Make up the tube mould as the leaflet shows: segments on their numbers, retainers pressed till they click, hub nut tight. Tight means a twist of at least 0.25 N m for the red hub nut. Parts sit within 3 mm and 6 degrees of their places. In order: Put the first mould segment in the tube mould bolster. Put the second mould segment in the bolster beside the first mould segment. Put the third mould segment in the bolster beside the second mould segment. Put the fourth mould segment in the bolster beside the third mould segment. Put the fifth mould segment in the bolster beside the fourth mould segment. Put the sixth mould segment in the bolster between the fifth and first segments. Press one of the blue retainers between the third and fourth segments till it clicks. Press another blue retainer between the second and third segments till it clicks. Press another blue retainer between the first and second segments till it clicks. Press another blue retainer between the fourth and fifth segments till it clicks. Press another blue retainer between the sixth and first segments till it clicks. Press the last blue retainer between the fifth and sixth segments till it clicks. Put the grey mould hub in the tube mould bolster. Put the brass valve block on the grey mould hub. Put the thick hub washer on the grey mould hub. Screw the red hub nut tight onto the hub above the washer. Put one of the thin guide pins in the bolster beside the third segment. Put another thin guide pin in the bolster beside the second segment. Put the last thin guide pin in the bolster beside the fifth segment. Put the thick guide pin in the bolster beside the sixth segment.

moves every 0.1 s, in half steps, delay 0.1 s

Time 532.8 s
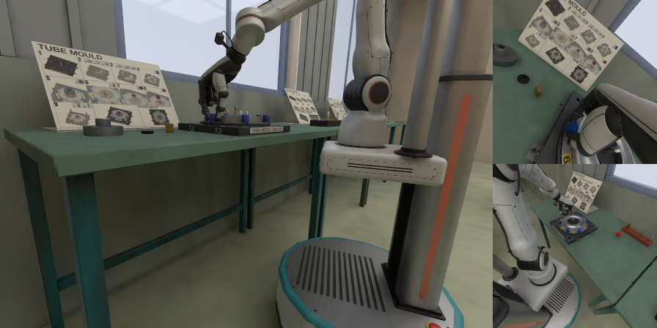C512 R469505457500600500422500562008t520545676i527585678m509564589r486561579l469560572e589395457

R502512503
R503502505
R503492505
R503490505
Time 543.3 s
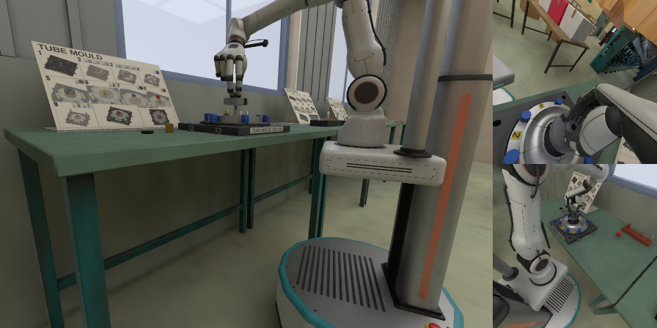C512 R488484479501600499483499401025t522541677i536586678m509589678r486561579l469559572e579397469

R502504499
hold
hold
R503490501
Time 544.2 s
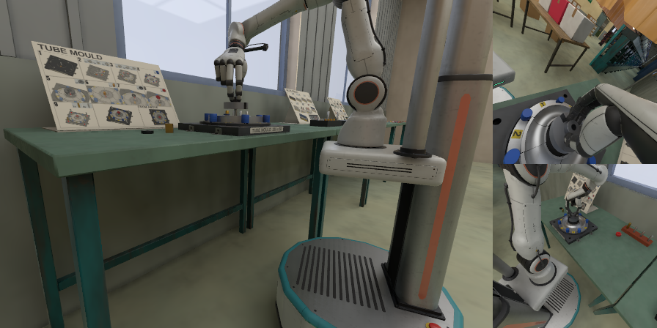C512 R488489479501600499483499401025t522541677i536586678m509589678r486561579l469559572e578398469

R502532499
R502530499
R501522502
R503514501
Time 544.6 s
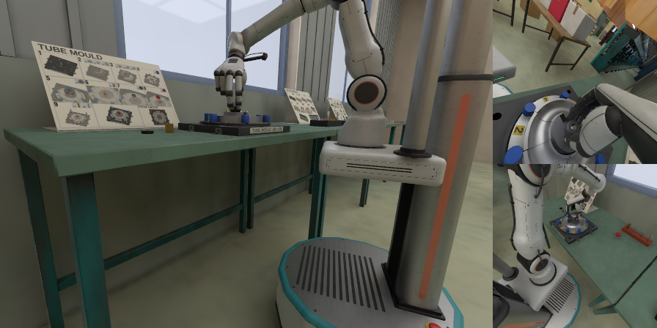C512 R488497479501600499483499401025t522541677i536586678m509589678r486561579l469559572e576398471

R503506501
R502500499
R501496502
R503498501
hold
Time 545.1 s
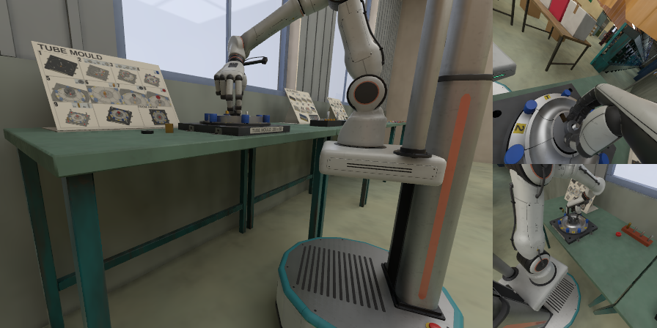C512 R488500479501600499483499401025t522541677i536586678m509589678r486561579l469559572e575399471

hold
R500502500t501518495i497491497m500492497
R500498500t500499500i500499500m500499500
R503490501i500501500m500501500
R503478501t500499500i500502500m500502500
R503450501t500499500i500502500m500502500
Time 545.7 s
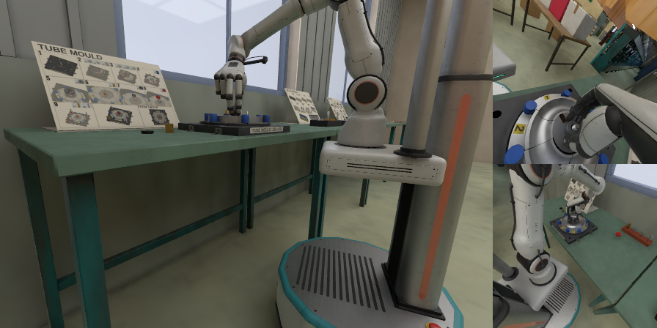C512 R488499479501600499483499401029t522539677i536587679m509591678r486561579l469559572e575399471

R503434501t500498500i500502500m500502500
R503454501t500493500i499511500m500508500r500498505l501498504
R502486499t500493500i499512500m500509500l500498504
Rt500496500i498509500r500496506l501497508
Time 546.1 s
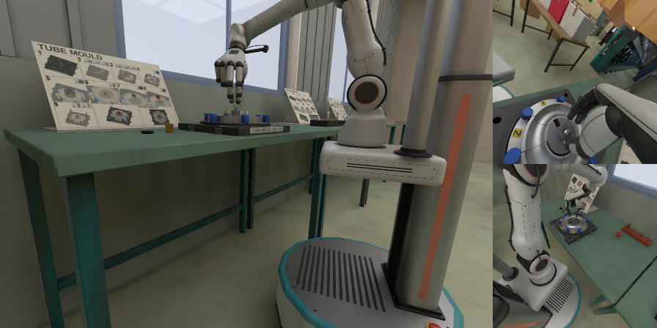C512 R488489479500600499483499401040t521534677i535595679m509597678r486559582l469558575e578398470

Rr500498507
R503498501r500499506l500500504
Rr500500506l500500502
Rr500500502l501500502
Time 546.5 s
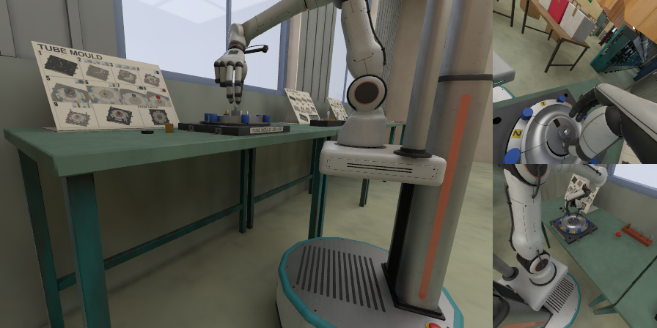C512 R488489479501600499483499401048t521532677i534600679m509601678r486557590l469556581e578398470

Rt500495501i499507501m499494496
Rt500481502i496523502m498475481
Rt500466501i494532501m499462454r500500501l500500501
Rt500463498i493537497m501470442r500500502
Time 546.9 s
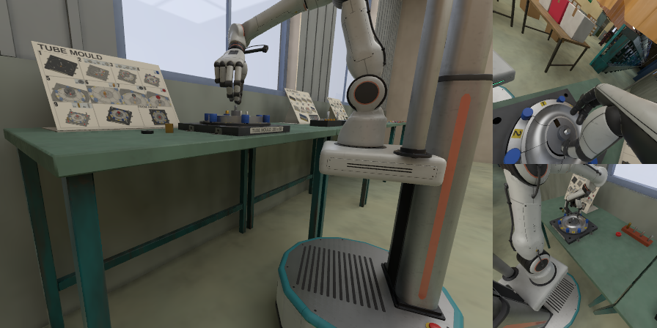C512 R488489479501600499483499401059t521520679i531617681m507583665r486557592l470556583e578398470

Rt500472497i492524496m502487456l500500502
Rt500485497i494513497m501500477
Ri496503498m500501490
Ri499502499
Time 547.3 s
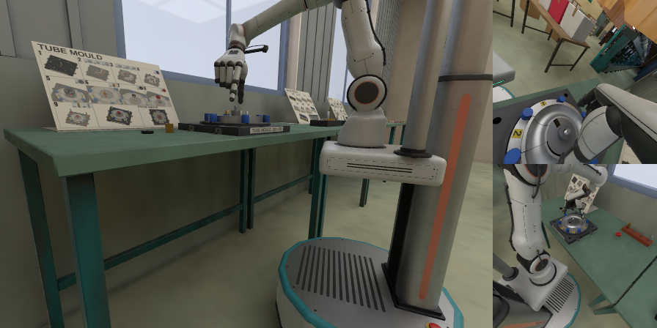C512 R488489479501600499483499401097t521485675i522644678m509562609r486557594l470556585e578398470

Rm500500497
R496498498500498500500t500502501i499500500
R472496480500494500500t500508501i500493500
R443494459500490500500t500513501i500490500
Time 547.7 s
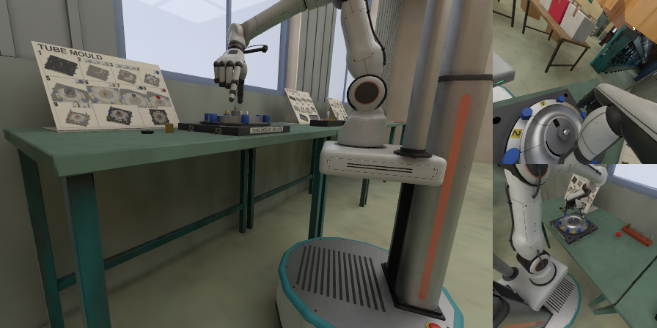C512 R487489478501600499485499401096t521485676i521642678m509562605r486557594l470556585e578398470

R420498443500486500500t500513501i500490500
R407502435501484502500i500490500
R399508431501484502500i500489500
R397510427499484503500t500502498i500490500
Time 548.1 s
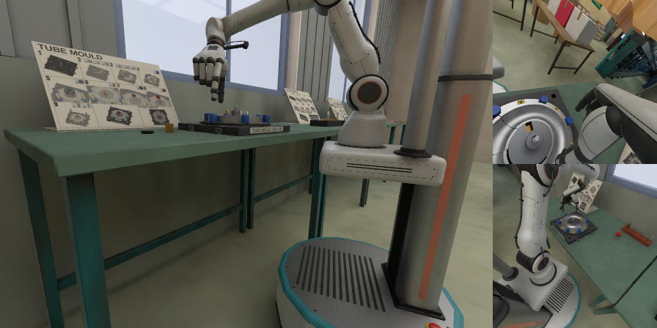C512 R468489466502600500496500400073t522501678i521628678m509562605r486557594l470556585e564403470

R399516431498484504500t500508499i500490499
R403520433498484504500t500511500i500489500
R407528435498484504500t500512500i500488500
R415534439499486503500t500512500i500488500
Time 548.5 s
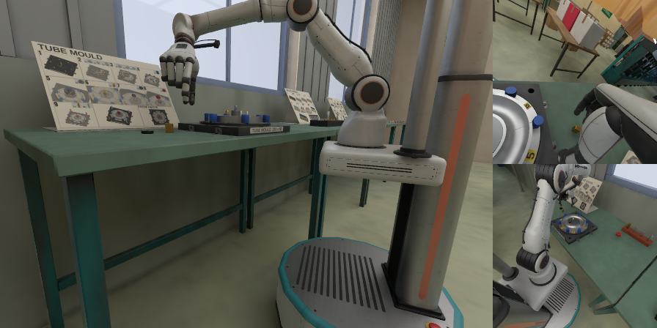C512 R446493450503600500508500400057t522509677i521614678m509562605r486557594l470556585e542417468

R432542454499488503500t500511500i500488500
R452550469499492506500t500511500i500488500
R475536485t500510500i500490500
Rt500510500i500494500
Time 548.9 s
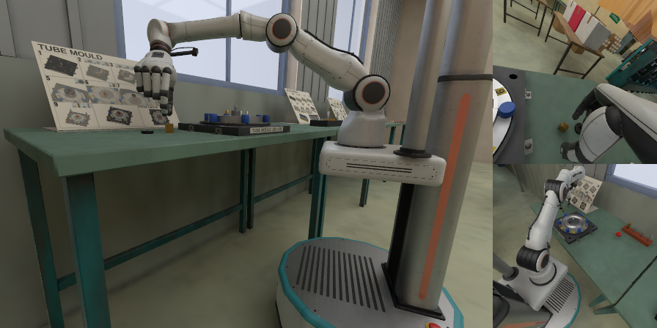C512 R433504441502600500516500401036t521524677i522599678m509562605r486557594l470556585e525436465

R501496502t500511500
Rt500506500
Rt500505499i500492498m500500499r500500499l501500499
Rt500501500i500499500m500500501r500501500l501500500
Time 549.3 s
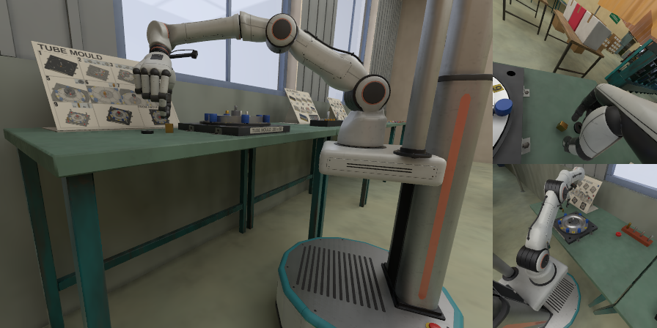C512 R433504440501600500516500401023t522534677i522595678m509562605r486557594l470556585e525436465

Rt500501500i499500500m500500501
Rt500511498i501491498m500500498r500500498l500500498
Rt500501500i500499500m499500500r500499500l500499500
R512508497t500503501i500497501m500500501r500500501
R523520491500502500500t499501501i499500501l500500501
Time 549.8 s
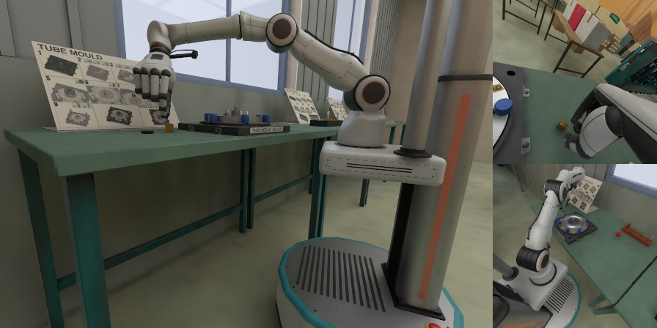C512 R433504440501600500516500401012t522542675i522587677m509562604r486557593l470556584e525436465

R522528493500504500500t500504500i500496500
R512528497t500506500i500494500
R507524500t500505500
R506516501t500505500i501495500
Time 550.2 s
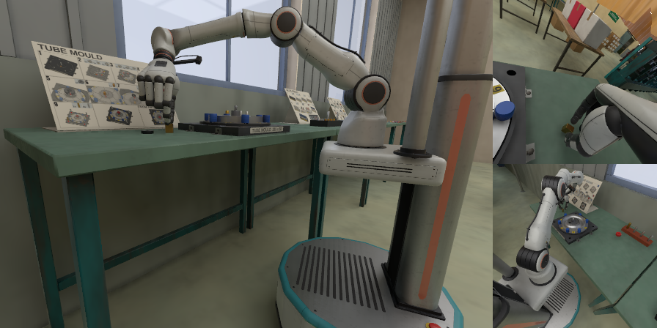C512 R436510439501600500514500401009t521543677i522586678m509562606r486557594l470556585e528431464

R503506501t500505500i501494500
Rt500505500i501494500
Rt500502500i500499500
Rt500507498i501492497m500500498r500500498l501500499
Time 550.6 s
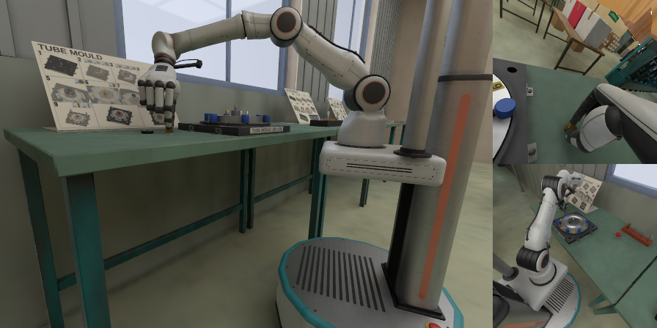C512 R436512439501600500514500401001t521549677i523581679m509562606r486557594l470556585e528431464

Rt501513495i502485494m500499495r500500496l501500496
Rt502517494i503482493r500500496
Rm500500495r500500496l501501496
Rt502517495i503483494m500500495r500500496l501501496
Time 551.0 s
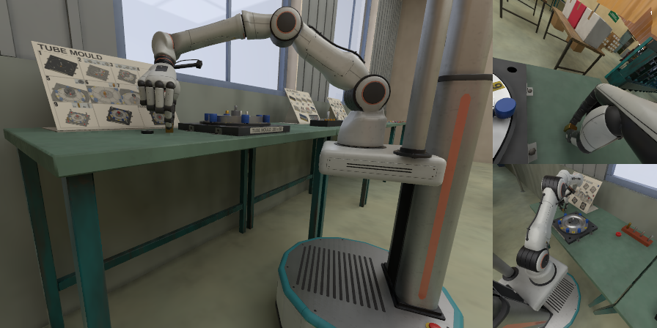C512 R436513439501600500514500401000t521550676i523579678m509561602r486557591l470556581e528431464

Rr500500496
Rm500500496r499501496l500501497
R501494502m500500496r499501496l500501497
R502490503
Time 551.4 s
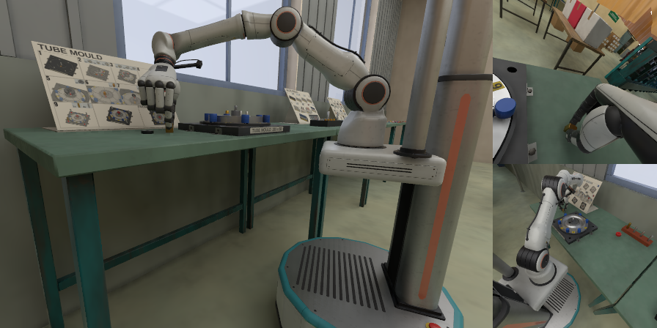C512 R436513439501600500514500401000t521550676i523579678m509562597r486557586l470557577e528431464

R512470507500504500500m500500496r500501496l500501497
R526444514500510500500
R546430524500518500500m500501497r500502497l500501498
R562434538498526501500
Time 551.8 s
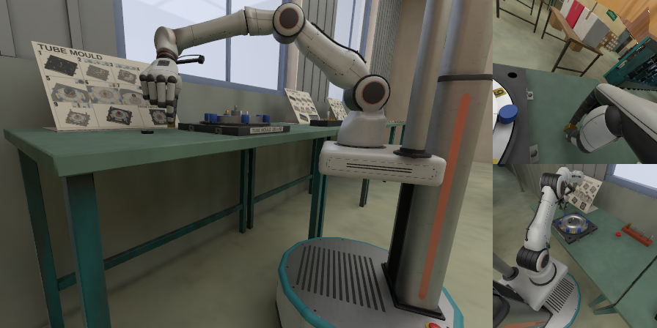C512 R439507440501600500511500401000t521550676i523579678m509562592r486558581l469558574e532427465

R574446544498532501500m500502498r499502499
R583452550499536498500
R588456551499536498500
R594462557497538499500
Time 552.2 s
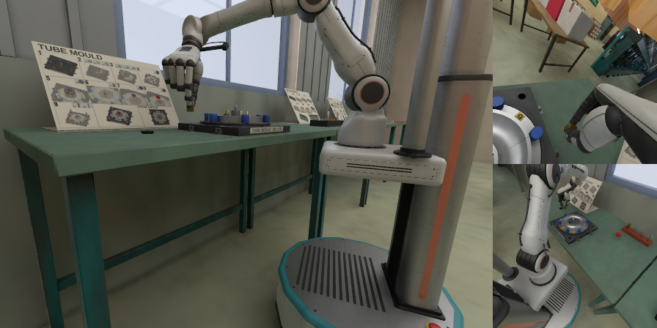C512 R454494449500600499487499401000t521550676i523579678m509564590r486560580l469559573e553408467

R600468558497542499500
R604476560499544498500
R604488560501542497500
R598506559501542497500
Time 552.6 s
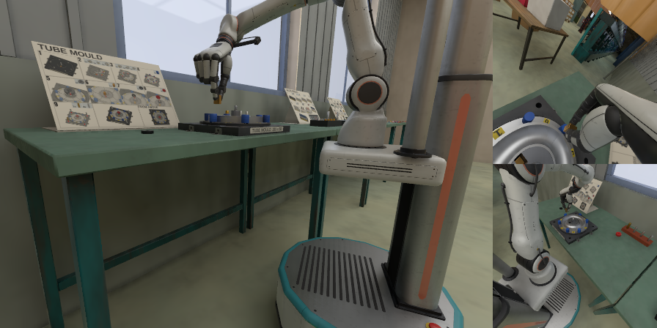C512 R475488462499600497456497410000t521550676i523579678m509564589r485560580l469559573e581397465

R587524552501536497500
R560544534501524497500
R532550519501512497500
R510530508
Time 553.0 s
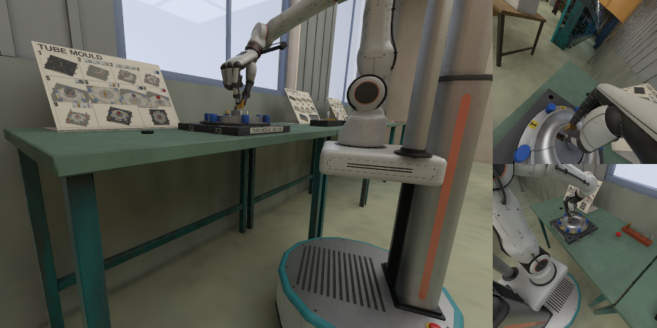C512 R493492473498600496433496425000t521550676i523579678m509564589r485560580l469559573e599394459

R502506503502500499500
R500498500
hold
R500498500502500499500
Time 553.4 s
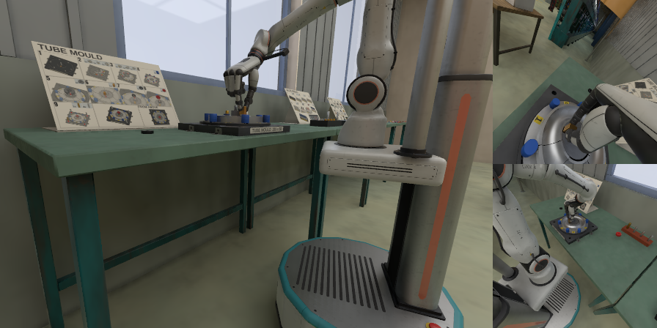C512 R494496474498600497432497427000t521550676i523579678m509564589r485560580l469559573e599394459

hold
hold
R501500502496504505500
R501504502491508508500
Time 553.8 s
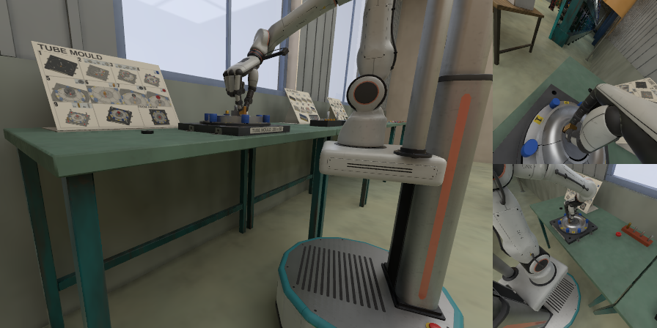C512 R494496474499600497432497427000t521550676i523579678m509564589r485560580l469559573e599394459

R501506502
R499508503498502501500
R501510502
R503510501
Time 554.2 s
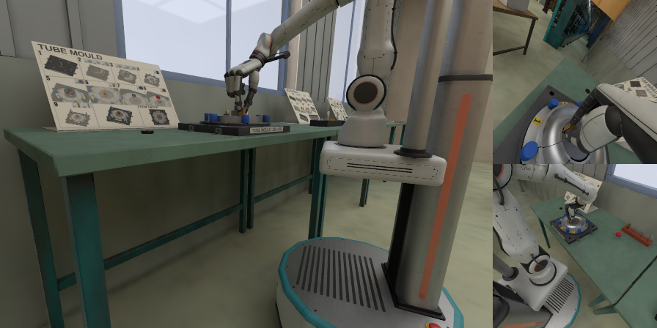C512 R494498474495600493429492430000t521550676i523579678m509564589r485560580l469559573e599394459

hold
R500506500
hold
hold
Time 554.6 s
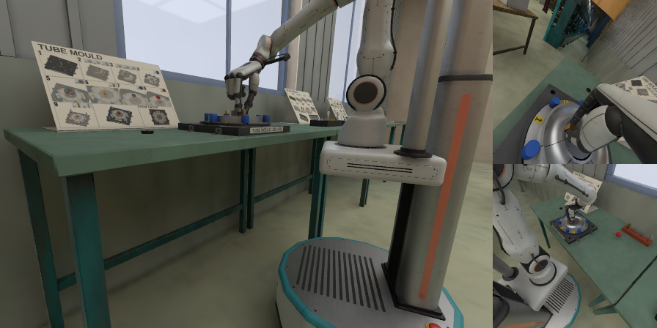C512 R494499474496600494429492430000t521550676i523579678m509564589r485560580l469559573e599394459

R500502500
R500506500
R500510500
R500510500
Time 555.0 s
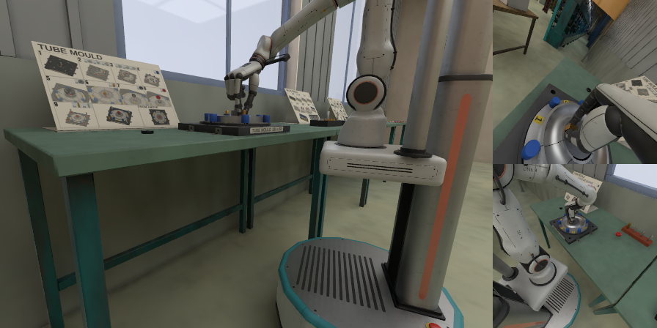C512 R494500474496600494429492430000t521550676i523579678m509564589r485560580l469559573e599394460

hold
Rt503517495r500501499
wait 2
R500508500t502509498i501491497
R500504500t499500500i500499500r500499500
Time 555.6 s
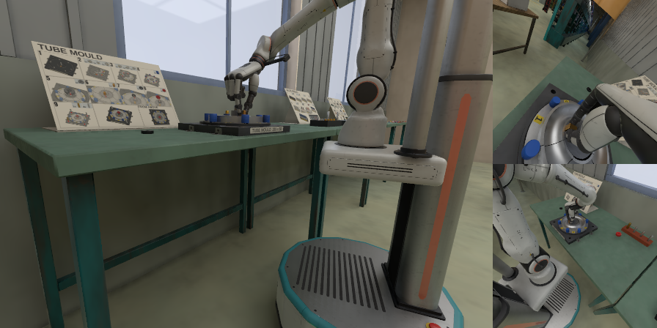C512 R494500474496600494429493430000t521550676i523579678m509564589r486561579l469559572e599394460

R500496500t500499500i500501500
R501486502t500498500i500501500
R501462502t500498500i500502500
R503444501t501498500i500503500r500501500
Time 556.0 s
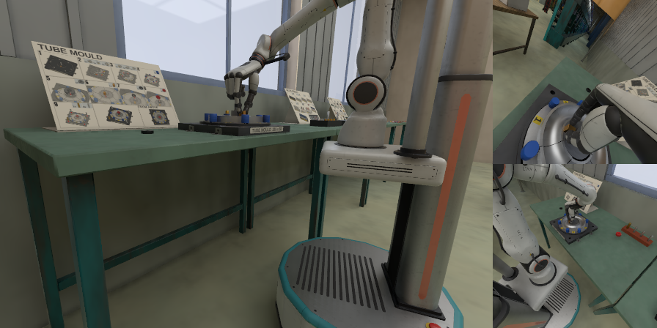C512 R494498474496600494429492430003t521548676i523580678m509564589r486560580l469559573e599394459

R503460501t500496500i499507500m500501504r500499502l500499502
Rt501498500m500498509r500498509l501497507
R500500500t500499500m500495509r500499507l501498505
Ri499502500m499498508r500499504
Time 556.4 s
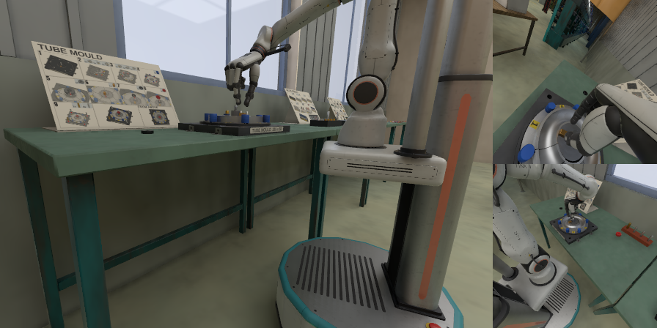C512 R494491474495600494429492430009t521544677i522587678m509563596r486558586l469557577e602394458

Rm499502505r500500503l501498504
Rm500502505
Rr500500503
Rr500500503l500500502
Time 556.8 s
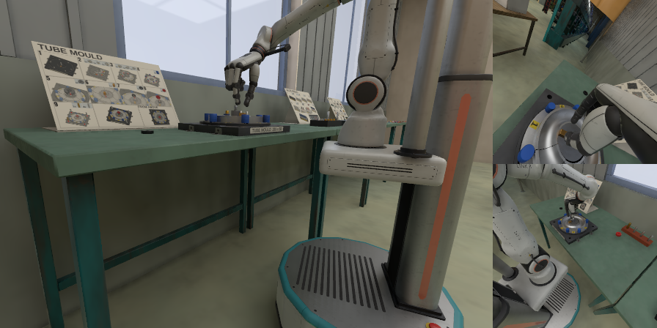C512 R494491474495600494429492430010t521544677i522588678m509563603r486558590l470555582e602394458

Rm500499502r500500503
R500500500l500501502
Rr500499502
hold
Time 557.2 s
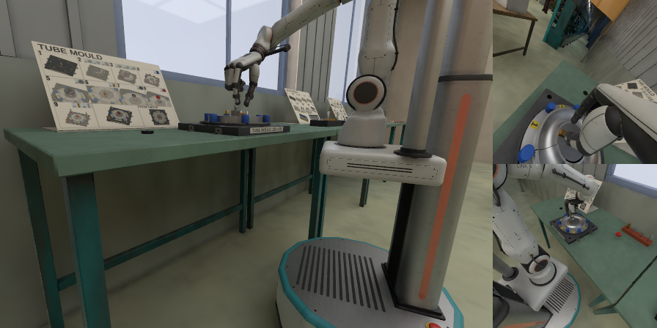C512 R494491474495600494429492430009t521544677i522588678m509561606r486558593l469555584e602394458

hold
Rt500499500i500503500
Rt500486503i499518503
Rt499466504i498538503
Rt500452500i499546499
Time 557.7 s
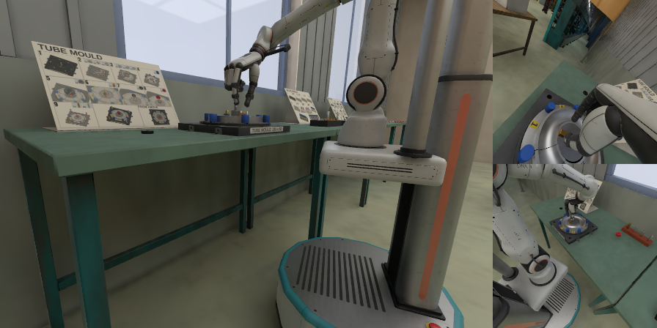C512 R494491474495600494429492430024t521536679i521600681m509562606r486557594l469555584e602394458

Rt501459496i501540494
Rt501472495
hold
hold
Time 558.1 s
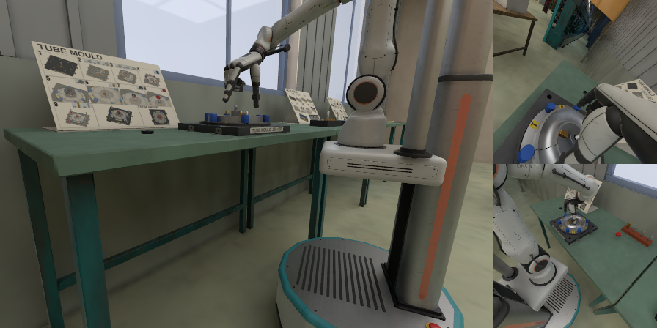C512 R494491474495600494429492430096t522487676i521647676m509562606r486557594l469555584e602394458

hold
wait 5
R496498498t500504501i500497501
R468496481500498500500t500511502i500487502
R435496462502496499500t500516501i500482502
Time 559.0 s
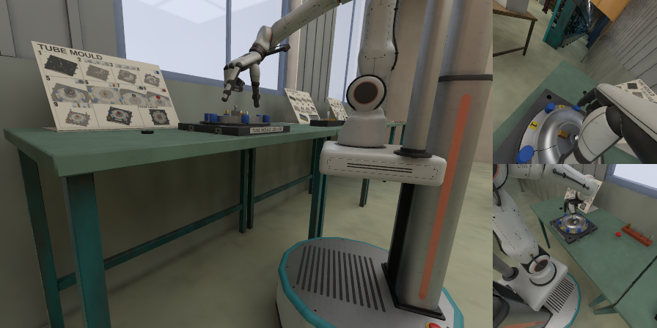C512 R492491473495600494429492430096t522486676i522646677m509562606r486557594l469555584e601394458

R409500448503494498500t500513500i500486500
R393504440503492501500t500510500i500489500
R388510436501492502500t500511500i500488500
R386514435501492502500t499514500i500487500
